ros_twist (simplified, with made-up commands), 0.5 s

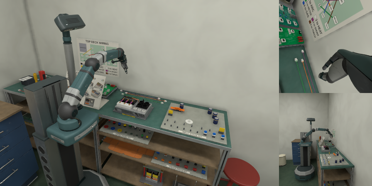R 39 726 279, 32 9 -94, -45 89 -7, 4, tips 15 33 125, 16 60 125, 6 44 74. Base. Camera 861 -631 867, -40 80 -45, 89 46 4

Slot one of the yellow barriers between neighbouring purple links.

twist: {linear: {x: 0.002, y: -0.001, z: 0.000}, angular: {x: 0.00, y: 0.00, z: 0.00}}
gripper: {position: 0.004}
thumb: {thumb_x: 0.000, thumb_y: 0.000, thumb_z: 0.000}
index: {index_x: 0.000, index_y: 0.000, index_z: 0.000}
middle: {middle_x: 0.000, middle_y: 0.000, middle_z: 0.000}
cmd_vel: {linear: {x: 0.000, y: 0.000}, angular: {z: -0.549}}
